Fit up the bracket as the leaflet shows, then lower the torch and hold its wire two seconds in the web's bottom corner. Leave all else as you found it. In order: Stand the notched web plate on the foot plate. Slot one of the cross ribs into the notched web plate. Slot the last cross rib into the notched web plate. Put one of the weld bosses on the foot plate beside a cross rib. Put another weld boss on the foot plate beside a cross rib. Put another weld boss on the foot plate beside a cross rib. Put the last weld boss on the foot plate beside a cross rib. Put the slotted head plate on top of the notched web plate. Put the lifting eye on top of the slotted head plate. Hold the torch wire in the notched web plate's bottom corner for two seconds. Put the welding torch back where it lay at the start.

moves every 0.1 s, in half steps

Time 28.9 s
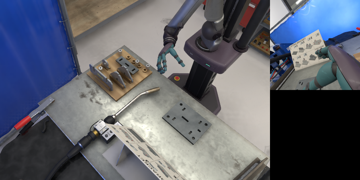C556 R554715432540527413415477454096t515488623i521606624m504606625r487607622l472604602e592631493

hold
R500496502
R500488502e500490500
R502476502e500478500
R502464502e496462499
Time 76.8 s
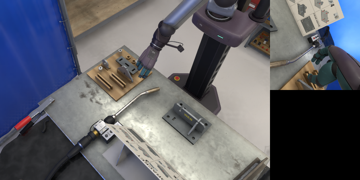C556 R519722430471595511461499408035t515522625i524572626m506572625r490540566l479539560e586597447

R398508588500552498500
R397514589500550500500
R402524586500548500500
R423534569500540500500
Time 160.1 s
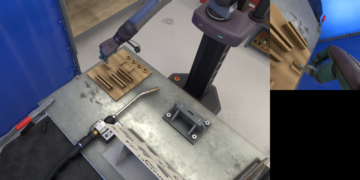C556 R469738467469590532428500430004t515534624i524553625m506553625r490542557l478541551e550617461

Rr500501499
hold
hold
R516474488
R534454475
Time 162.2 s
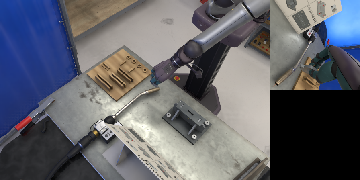C556 R535720414468589533428501430004t515534624i524553625m506553625r490542556l478541551e628609431

R613494410
R613496412
R613498412e608546519
R613502412e598548521
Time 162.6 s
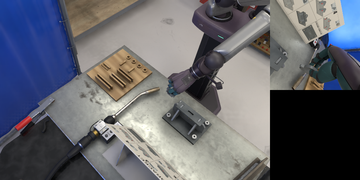C556 R553720399468589534428501430004t515534624i524553625m506553625r490542556l478541551e648616433

R613508412502500500500e584552517
R608516415
R592528429
R569538448
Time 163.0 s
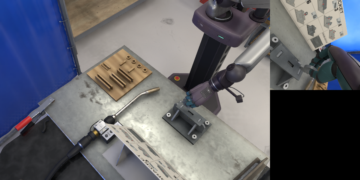C556 R570722385468588535428502430004t515534624i524553625m506553625r490542556l478541551e661625435

R539532470
hold
R506506499
hold
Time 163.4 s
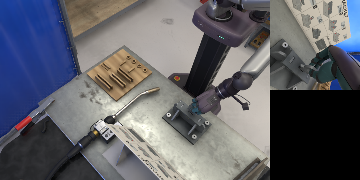C556 R575726381468588535428502430004t515534624i524553625m506553625r490542556l478541551e663629434

hold
R500498502
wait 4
R497496504
R497496506
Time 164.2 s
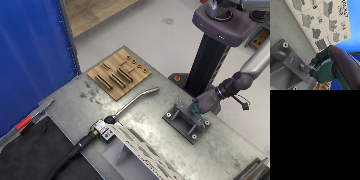C556 R575727381468588535428502430004t515534624i524553625m506553625r490542556l478541551e663629434

hold
R499498504
hold
hold
R502500500503498507500
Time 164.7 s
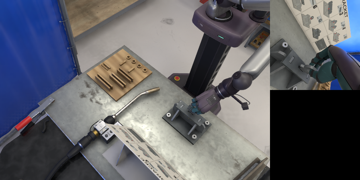C556 R575727381468588535428502430004t515534624i524553625m506553625r490542556l478541551e663629434

R504502499508498511500
R505504497512498514500
R507506497512500514500
R502506498508500511500
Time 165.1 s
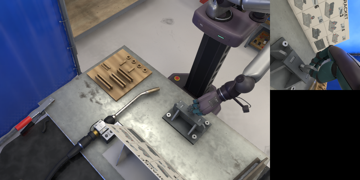C556 R575727381463585538429501430004t515534624i524553625m506553625r490542556l478541551e667635434

R502508500
hold
R502504500498500498500
R499502504493500493500
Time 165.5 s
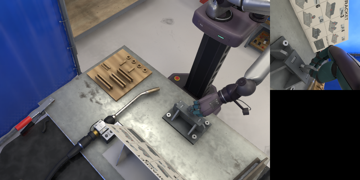C556 R575728381460582541429500430004t515534624i524553625m506553625r490542556l478541551e668638434

R495502507488500488500
R495502509487500490500
R495500509491500493500
hold
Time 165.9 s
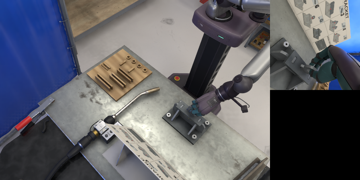C556 R575729381464586536429500430004t515534624i524553625m506553625r490542556l478541551e666634434

hold
hold
R499504504t500508497i499495498m500497498r500501500
R500506502t500503499i500498499m500499499r500501500
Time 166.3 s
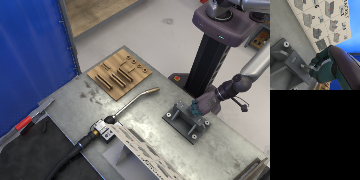C556 R575729381465587535429500430004t515534624i524553625m506553625r490542556l478541551e665634434

R500508502t500499500i500501500m500501500r500499500
Rt500497500i500504500m500503500r500499500
Rt500495500i500505500m500505500
Rt500492500i500511500m500511500r500499504l500500503
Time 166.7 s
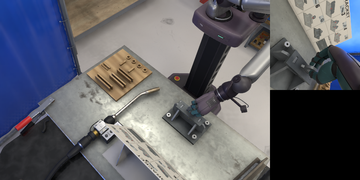C556 R575731381465587535429500430010t515531624i524557625m506556625r490542556l478541551e665635433

Rt500497500i500509500m500509500l500499503
Rm500505500r500499507l501498506
R501476504t500493500i500511500m500511500l500499503
R505440505500498500500t500482500i500519500m500519500r500500504
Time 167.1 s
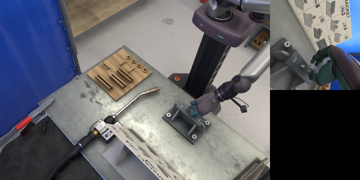C556 R575730381465587535429500430026t515526624i524568625m506567625r490540563l478540556e665634433

R521414511500490502500r500500502l500500502
R543412521499478504500t500490500r500500502
R566426528501466506500
R580442532501460508500l501500501
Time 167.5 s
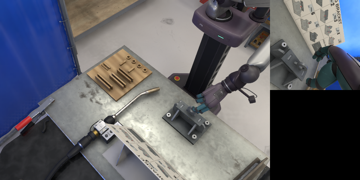C556 R580717383461586532436499423059t515510624i524584625m506584625r490540566l478540558e669624442

R584450533501458508500
R584456533501458508500l500500501
R568464529501466508500
R543478521501478504500
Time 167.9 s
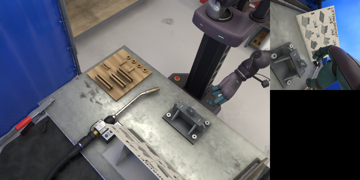C556 R593710388450584522455497411059t515510624i524584625m506584625r490540566l478540559e677616458

R519490511500490502500
hold
hold
hold
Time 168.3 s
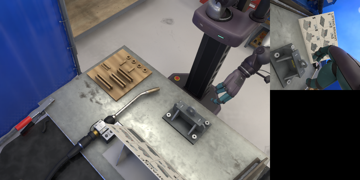C556 R595709389449584519459496409059t515510624i524584625m506584625r490540566l478540559e678615461

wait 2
Re490490498
Re482482497
Re479478495
hold
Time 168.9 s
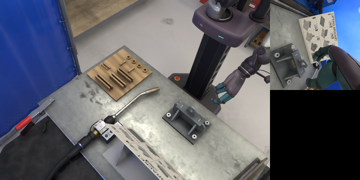C556 R595709389449584519459496409059t515510624i524584625m506584625r490540566l478540559e676613461

R500498500
R500498500
hold
hold
B500499500
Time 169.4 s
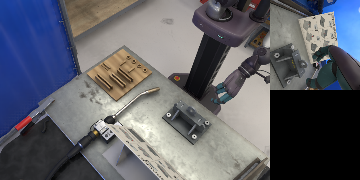C556 R595709389449584519459496409059t515510624i524584625m506584625r490540566l478540559e675612460

B502493500
B506482500
B510470500
B513459500
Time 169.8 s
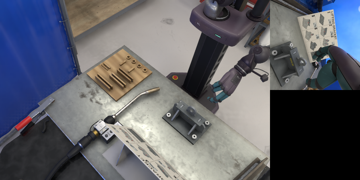C556 R590709391449584519459496409059t515510624i524584625m506584625r490540566l478540559e669612463

B516451500
B519443501
B520438501
B521435501
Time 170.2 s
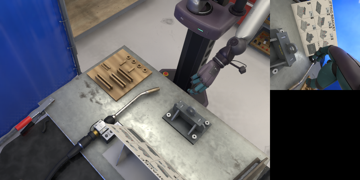C556 R569709402449584519459496409059t515510624i524584625m506584625r490540566l478540559e649612474

B521434500
B521435500
B520438500
B519444500
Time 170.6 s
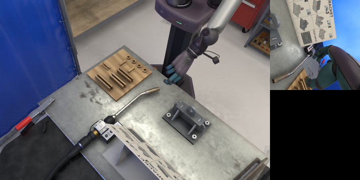C556 R547709414449584519459496409059t515510624i524584625m506584625r490540566l478540559e624612487

B516451500
B513460501
B510470501
B506481500
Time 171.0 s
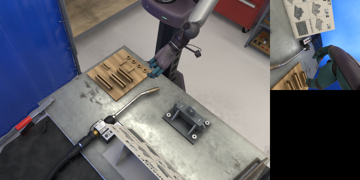C556 R528709423449584519460496409059t515510624i524584625m506584625r490540566l478540559e608612495

B504492500
B509495500
B521491500
B535482500
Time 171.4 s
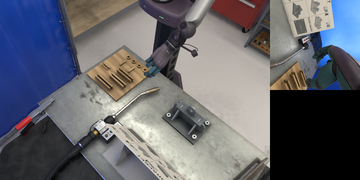C556 R525709423448583519460496409059t515510624i524584625m506584625r490540566l478540559e602612495

B546476500
B553473499
B554473499
B550475500
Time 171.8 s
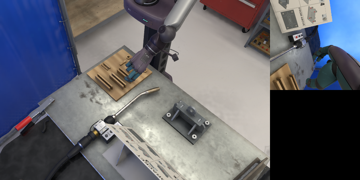C556 R500709416449584519459496409059t515510624i524584625m506584625r490540566l478540559e580612487

B542479500
B530485500
B515492500
hold
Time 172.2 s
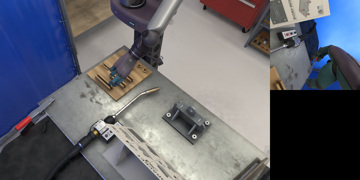C556 R486709411449584519459496409059t515510624i524584625m506584625r490540566l478540559e566612483

hold
hold
hold
hold
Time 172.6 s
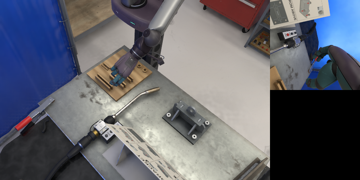C556 R487709411449584519460496409059t515510624i524584625m506584625r490540566l478540559e567612483

hold
hold
R485504478500486502500
R469512451499470506500
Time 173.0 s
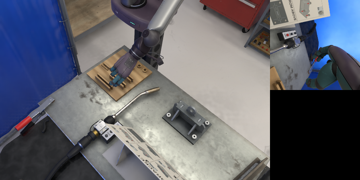C556 R486709409448583518463496407059t515510624i524584625m506584625r490540566l478540559e566612483

R454518428501458508500
R449520421500454510500
R447520421500454510500
R449518421499452508500
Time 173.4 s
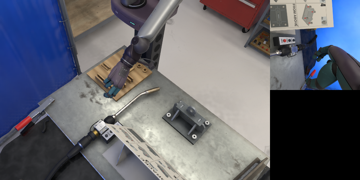C556 R478712396440580504486495401059t515510624i524584625m506584625r490540566l478540559e560615472

R447518421499452508500
R447518421499452508500
R447518421498452510500
R447520421498452510500
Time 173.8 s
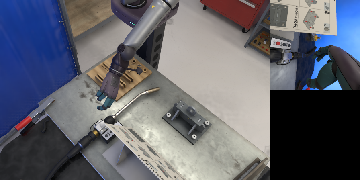C556 R469715382437577488513495401059t515510624i524584625m506584625r490540566l478540559e550618460

R447520421500452510500
R447518421501452508500e415532436
R447518421501452508500e412536440
R447518421499452508500
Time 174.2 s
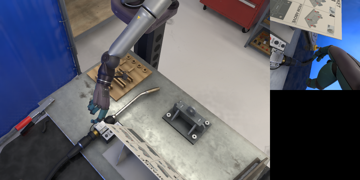C556 R461718368439574472539498408059t515510624i524584625m506584625r490540566l478540559e536623450

R447518421499452508500
R449516423499454508500
R455514436499460508500
R467510454499470506500
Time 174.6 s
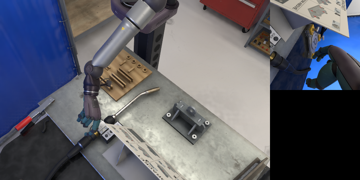C556 R454721355444571458560500420059t515510624i524584625m506584625r490540566l478540559e522629442

R480504475
hold
R498498498
hold
hold
